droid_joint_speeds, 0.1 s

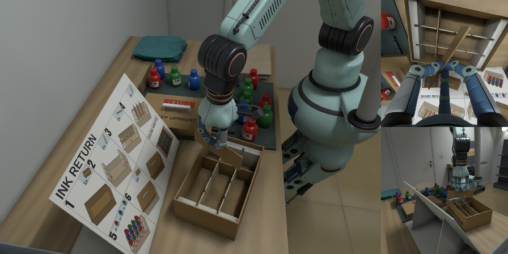R joints -51 30 91 -7 57 -1, 335 407 177, 0 -3 -100, 56 83 -3, 1, tips 0 -10 147, 6 4 146, -6 4 146. Torso joints 297. Base. Camera 304 931 732, 13 -71 -69, -98 -17 -1

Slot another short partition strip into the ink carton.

[-0.19, 0.13, -0.11, -0.01, 0.01, -0.01, 1.00, 0.000, 0.000, 0.000, 0.000, 0.000, 0.000, 0.000, 0.000, 0.000, 0.000, 0.000, 0.000, 0.00]
